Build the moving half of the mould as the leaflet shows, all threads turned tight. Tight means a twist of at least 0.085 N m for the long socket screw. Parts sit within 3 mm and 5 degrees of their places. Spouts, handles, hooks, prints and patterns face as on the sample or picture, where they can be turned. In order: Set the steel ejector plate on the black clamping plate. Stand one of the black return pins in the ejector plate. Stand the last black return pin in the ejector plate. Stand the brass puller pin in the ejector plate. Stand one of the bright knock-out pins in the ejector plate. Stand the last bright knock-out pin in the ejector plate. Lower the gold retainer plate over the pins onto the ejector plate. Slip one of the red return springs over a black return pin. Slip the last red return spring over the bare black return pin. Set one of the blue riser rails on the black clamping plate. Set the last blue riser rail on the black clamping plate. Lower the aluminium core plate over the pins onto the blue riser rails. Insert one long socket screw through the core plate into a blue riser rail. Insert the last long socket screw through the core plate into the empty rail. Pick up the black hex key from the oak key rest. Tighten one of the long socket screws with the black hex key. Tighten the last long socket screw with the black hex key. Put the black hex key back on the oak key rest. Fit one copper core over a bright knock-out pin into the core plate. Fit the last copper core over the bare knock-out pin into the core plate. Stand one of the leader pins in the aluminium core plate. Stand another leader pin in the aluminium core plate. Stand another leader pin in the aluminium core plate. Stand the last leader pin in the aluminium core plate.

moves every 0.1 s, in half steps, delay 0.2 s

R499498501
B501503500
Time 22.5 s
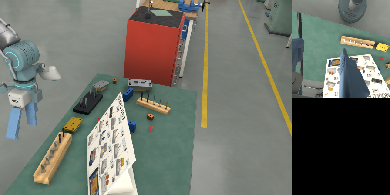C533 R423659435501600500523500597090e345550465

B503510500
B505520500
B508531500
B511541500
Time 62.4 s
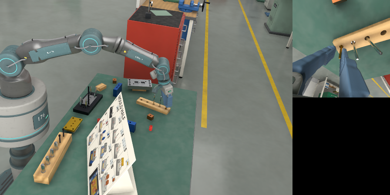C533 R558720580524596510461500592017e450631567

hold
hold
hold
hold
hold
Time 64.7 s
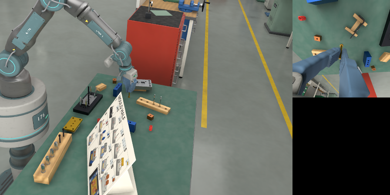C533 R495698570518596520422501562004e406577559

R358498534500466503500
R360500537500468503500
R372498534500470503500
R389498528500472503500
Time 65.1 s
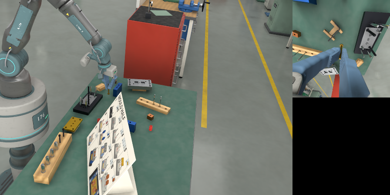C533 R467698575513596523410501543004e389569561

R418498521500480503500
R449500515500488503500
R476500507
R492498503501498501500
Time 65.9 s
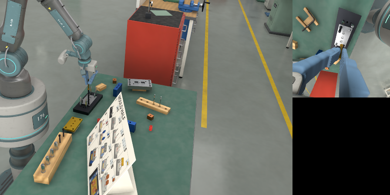C533 R445698581507597525404500527004e378566562

hold
R500498500
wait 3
R497512500
R496528499
R497554497
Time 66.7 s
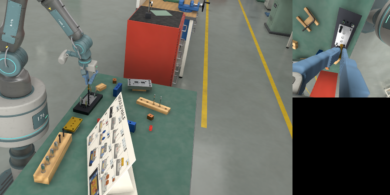C533 R446698581507597525404500527004e378566562

R499568499
R497564500
R497542500
R497518500
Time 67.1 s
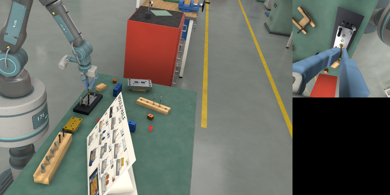C533 R446710581507597525404500527004e390570563

hold
hold
hold
R499498499
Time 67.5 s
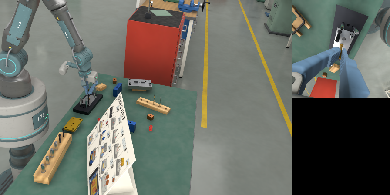C533 R446714581507597525404500527004e393570563

R496502499
R496504499499500499500
R496504499
R497506500
R497508500
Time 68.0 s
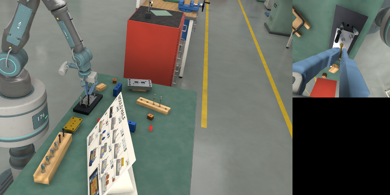C533 R445715581507597524404501527004e393571563

R499508499
R499504499
R499502499
R497498500
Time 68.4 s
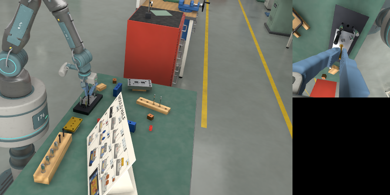C533 R445716581507597524404501527004e395571563

hold
hold
hold
hold
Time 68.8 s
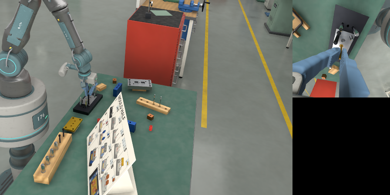C533 R445716581508597524404501527004e395571563

hold
R500498500500500500510
R500498500501500499506
hold
R496498499500500500500
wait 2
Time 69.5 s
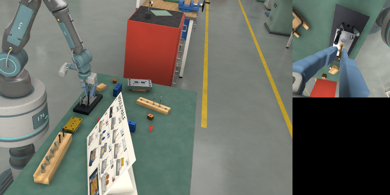C533 R445716581508597525404501527012e395571563

hold
R497484500
R497470500
R500446500
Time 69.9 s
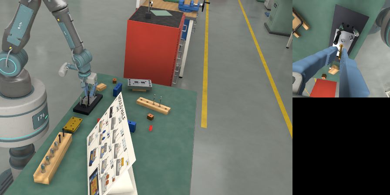C533 R445716581508597524404501527012e394571563

R511436500501496499505
R538446501500488500500
R571470502496478501500
R603490503492470503500
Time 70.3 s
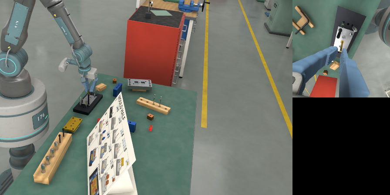C533 R447706581508596525403501525014e386568562

R622498504490464502500
R630498504489462500500
R630496504489462497500
R630496504490462496500
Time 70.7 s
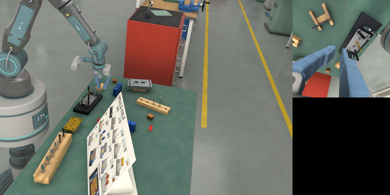C533 R468704582501598521400500503017e403575565

R632498503490462496500
R633498504490462496500
R633498504491462494500
R633498504493462493500
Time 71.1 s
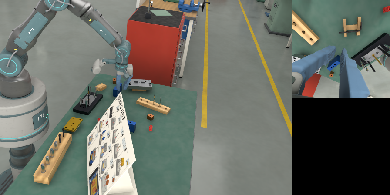C533 R495703582497599513403500477017e421588568

R632498503491462492500
R623496503491464492500
R615496503493466493500
R598496503496472493500
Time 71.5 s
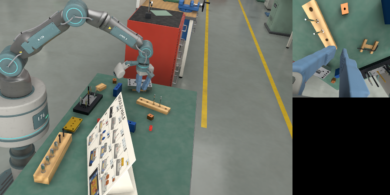C533 R522703583497600505413500451017e438607571

R582498502496476493500
R559500502497482494500
R538504501499488496500
R521510501499494496500
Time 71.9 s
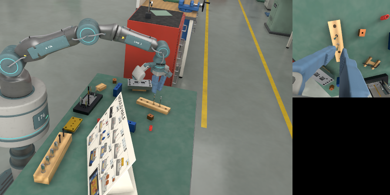C533 R541703584499600501424500436017e449629573

R511514500500496497500
hold
hold
R496496499
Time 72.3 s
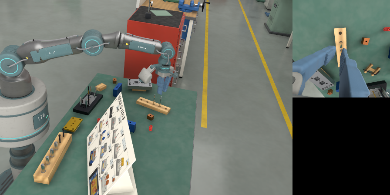C533 R546706584500600500427500432017e452637573

hold
hold
hold
hold
R491496497
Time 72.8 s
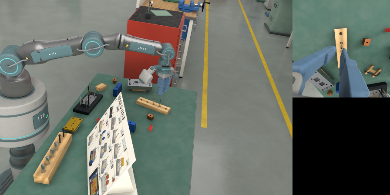C533 R546706584500600500427501432017e452637573

hold
hold
hold
hold
R493512499
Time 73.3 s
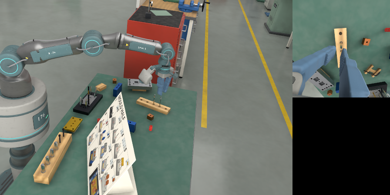C533 R546706584500600500427501432017e451636573

R493526499
R493544499
R494548497
R496538499
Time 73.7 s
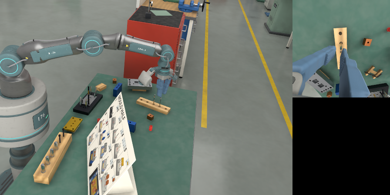C533 R546711584500600500427500432017e451636573

R496518499
R496504499
hold
hold
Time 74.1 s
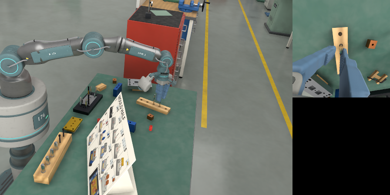C533 R546717584500600500427501432017e452638573

R496496499500500500483
hold
hold
R496498499
hold
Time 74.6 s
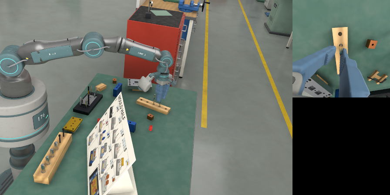C533 R546717584500600500427500432005e452638573

hold
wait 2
R494484497
R493468499
R484450499500506497500
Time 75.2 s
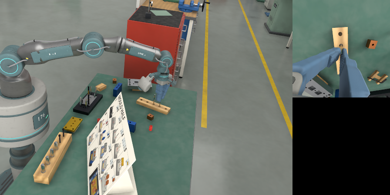C533 R546716584500600500427500432004e452638573

R470442499499512499500
R449448498500522500500
R432464498501532501500
R409472495501544501500
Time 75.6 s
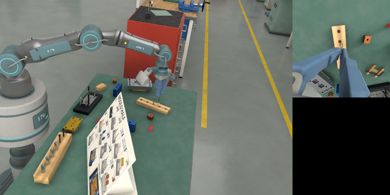C533 R541707584501600500421501438004e447624573

R392470496500552500500
R375466496499560501500
R367468496500564503500
R363468494501566504500
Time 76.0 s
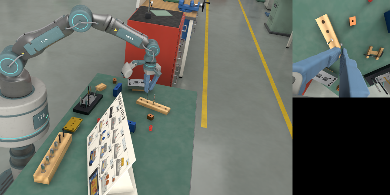C533 R521702584502600500405502469004e432600572

R363466494501568504500
R361466496500568503500
R363466497500568503500
R363466497501568504500
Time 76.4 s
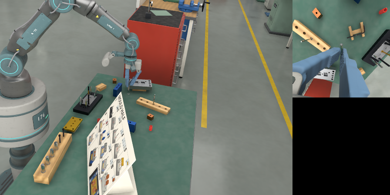C533 R494696583502600500401502516004e412582570

R363466497501568504500
R363470503500566503500
R367478510500564503500
R388496517501556501500
